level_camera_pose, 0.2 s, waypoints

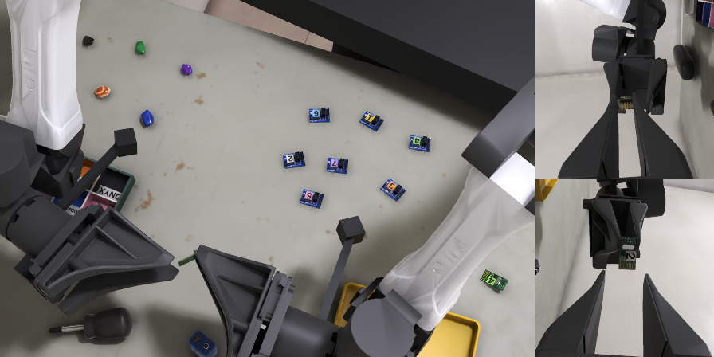R -91 719 212, 81 -7 -58, -4 -100 7, 35. L -47 719 219, -93 -9 36, -9 100 1, 14. Camera 862, 2 92 39, 100 -2 0
R477680303581493442496400507035 L488680305407491536491600501014

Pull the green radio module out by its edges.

R482684306584495447497400505035 L490684306409495542494600501010
